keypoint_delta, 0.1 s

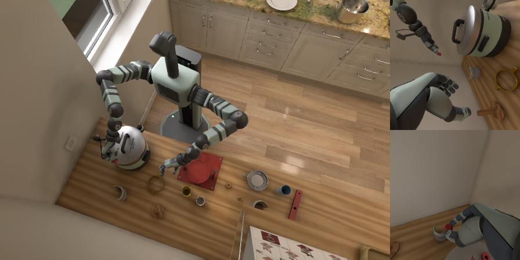R -427 1194 316, 33 76 -57, -91 10 -40, 5, tips 13 26 104, 13 49 105, 6 38 53, -8 36 47. L -144 1242 264, -20 85 -50, 98 16 -12, 44, tips 13 -10 104, 18 -67 105, 3 -67 105, -10 -68 102. Base. Camera 1527, 0 93 38, 100 0 0

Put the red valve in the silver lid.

R502499500495502498504500502t503526489i505476488m500500500r500500500 L502500500495499500504501499t500500500i500500500m500500500r500500500 B504487501
